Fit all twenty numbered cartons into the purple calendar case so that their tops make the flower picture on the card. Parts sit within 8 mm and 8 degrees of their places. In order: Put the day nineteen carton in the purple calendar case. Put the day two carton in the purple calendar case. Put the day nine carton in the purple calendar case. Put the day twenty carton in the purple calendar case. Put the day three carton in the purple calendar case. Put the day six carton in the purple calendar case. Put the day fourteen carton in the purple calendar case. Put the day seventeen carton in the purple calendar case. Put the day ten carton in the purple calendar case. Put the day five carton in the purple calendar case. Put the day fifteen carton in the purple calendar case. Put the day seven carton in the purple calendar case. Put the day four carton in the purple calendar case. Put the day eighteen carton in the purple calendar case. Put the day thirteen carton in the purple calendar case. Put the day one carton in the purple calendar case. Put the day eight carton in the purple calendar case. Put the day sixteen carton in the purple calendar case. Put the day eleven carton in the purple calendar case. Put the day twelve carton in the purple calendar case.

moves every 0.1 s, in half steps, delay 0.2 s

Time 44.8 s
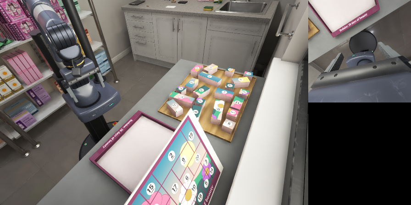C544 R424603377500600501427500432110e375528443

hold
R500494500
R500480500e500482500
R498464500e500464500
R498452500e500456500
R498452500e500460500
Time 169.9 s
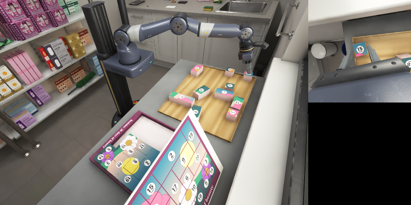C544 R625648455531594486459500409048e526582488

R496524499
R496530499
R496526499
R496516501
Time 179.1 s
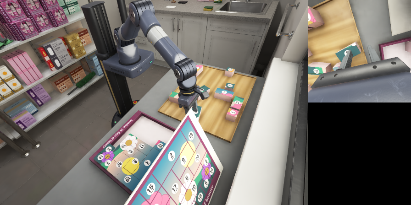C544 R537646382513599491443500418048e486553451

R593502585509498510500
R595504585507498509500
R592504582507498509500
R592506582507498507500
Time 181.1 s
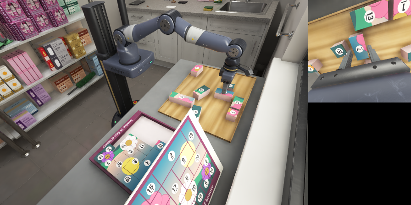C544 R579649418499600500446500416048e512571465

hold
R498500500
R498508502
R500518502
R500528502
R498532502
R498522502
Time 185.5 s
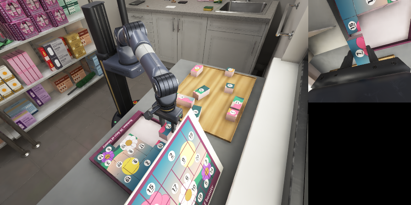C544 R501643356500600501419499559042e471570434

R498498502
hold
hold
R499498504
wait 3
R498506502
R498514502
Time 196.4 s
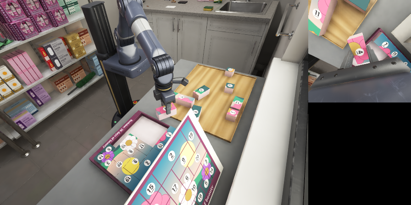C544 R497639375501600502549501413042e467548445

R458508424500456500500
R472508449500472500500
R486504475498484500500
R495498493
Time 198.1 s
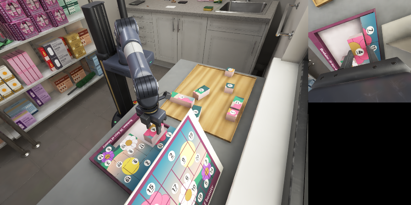C544 R485642355501600501581500441042e463564434

R498512502498502502500
R500520502
R502522502
R500526500
R499528496
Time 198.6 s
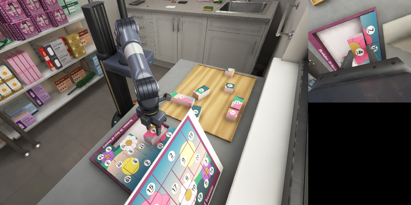C544 R485646355500600501580500440042e464565433

R499526494
R499522496
R500510500
hold
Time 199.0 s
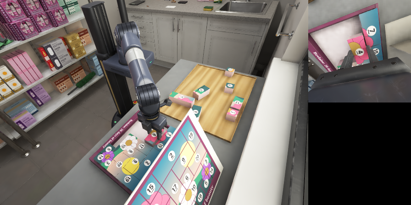C544 R485651354500600501580501440042e464570432

hold
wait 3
R500498502500500500510
R500498502500500500506
hold
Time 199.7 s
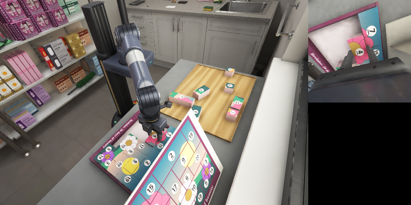C544 R485652354500600501580500440042e464570432

hold
hold
hold
R509484510
R523470520500498500500
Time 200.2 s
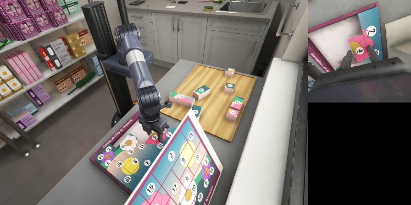C544 R485652354500600501580501440048e464570432

R552468541
R579474562500498500500
R593484573500496500500
R597490575500496500500
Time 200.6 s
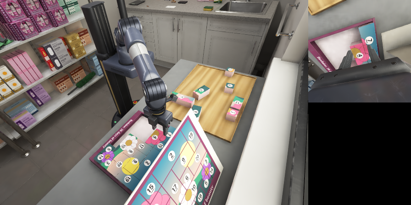C544 R499646364500600501581501442048e469562437

R599494576500496500500
R600494578500496500500
R600496578500496500500
R598498578500494498500
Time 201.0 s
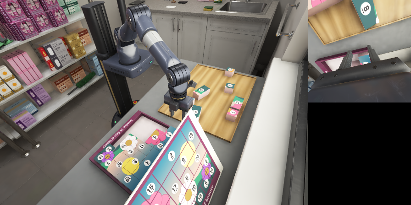C544 R518646378499600500583501444048e480555446

R600500578502494498500
R600500578502496500500
R599500576500496500500
R598500578500496498500
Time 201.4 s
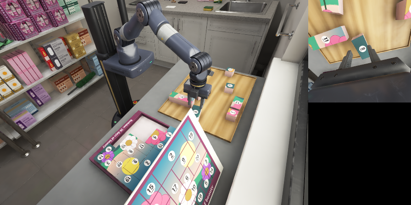C544 R543646396499600501585501447048e491554454

R598500578500496498500
R599502576500494500500
R601504576
R599506576500496498500
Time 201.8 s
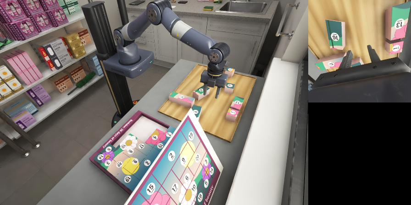C544 R565646413499600500587501451048e503559462

R599508576500496498500
R592508570500496500500
R572510557
R548508539
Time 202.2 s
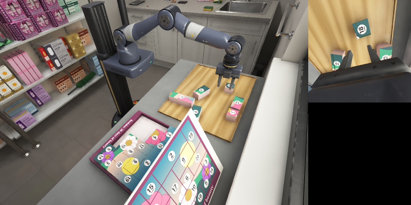C544 R584648426499600500588501453048e514570469

R521504518
hold
R498498500
hold
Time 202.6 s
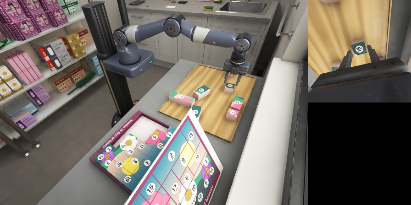C544 R591649431499600500588501453048e518577472

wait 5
R498498498
hold
hold
hold
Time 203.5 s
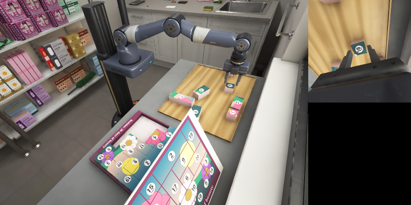C544 R591649431499600500588501453048e518578472

R496506501500498498500
R493516503
R493520503
R498520502
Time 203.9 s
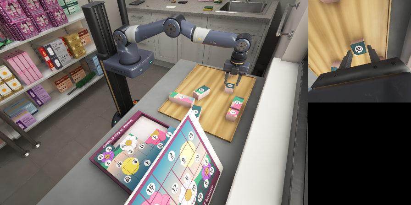C544 R591651431499600500589501454048e518577472

R498512500
R498504500
hold
R498498500500500498488
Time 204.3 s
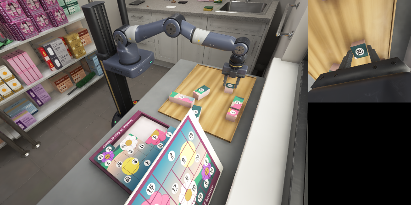C544 R590654431499600501589501454048e518578471

hold
hold
hold
hold
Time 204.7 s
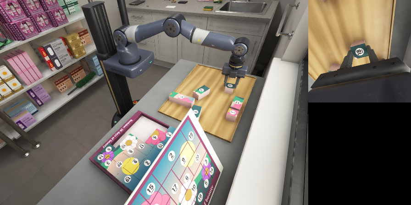C544 R591654431500600501589500454042e518577471

hold
R498476502500500500490
R498454502
R496440499
R489440496500504500500
R463454481500516500500
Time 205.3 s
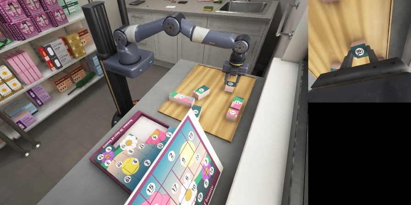C544 R591648431500600501589500454042e517574472

R435470465502530500500
R409480450502546500500
R396486444500556502500
R388490441500562502500
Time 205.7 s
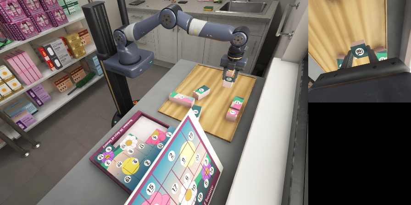C544 R578639425500600501577501436042e509560469

R390494441500564500500
R388496441500568500500
R390496441500570500500
R394496444500572502500
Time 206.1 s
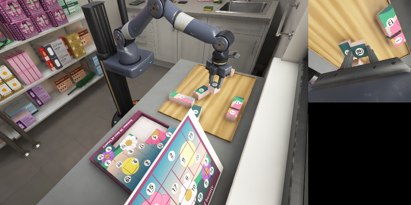C544 R555638412501600501538501407042e496548464

R396496444500572502500
R401498447500570500500
R401498447500570500500
R401498447500570500500
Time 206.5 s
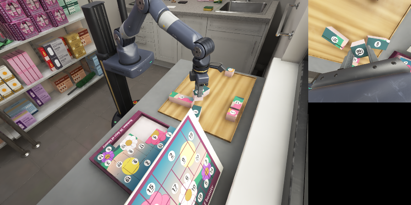C544 R532638400500600501484501401042e485542459

R401500447500570500500
R401500449500570500500
R401498449500570502500
R398498446500572502500
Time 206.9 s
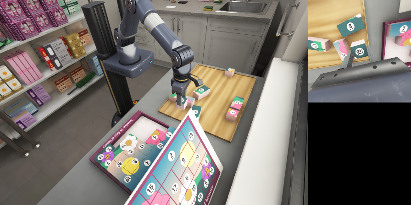C544 R514638390501600501441501419042e474541454

R401500447500570500500
R400500446500570500500
R396502446500570500500
R394502444500570500500
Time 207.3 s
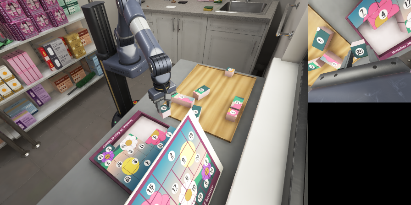C544 R489638376500600501406501467042e464543448

R392502443500568502500
R392504443500566502500
R392504443498564500500
R394506445498558500500
